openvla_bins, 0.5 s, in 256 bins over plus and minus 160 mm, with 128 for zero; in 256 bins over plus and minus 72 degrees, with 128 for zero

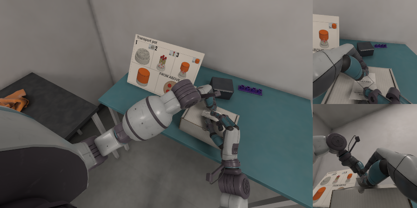R 233 62 625, -33 -62 71, 39 -78 -50, 6, tips 21 39 154, 24 77 155, 9 54 93. L 270 13 704, 56 62 55, -22 75 -63, 0, tips 24 -49 152, 27 -64 155, 9 -55 82. Base. Head 29 50. Camera 674, 0 -64 -77

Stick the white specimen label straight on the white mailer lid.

128 130 132 124 126 129 14 128 128 128 128 128 128 128 128 128 113 127 106 128 128 128 0 127 134 129 127 122 130 128 128 130 128 128 128 128 128
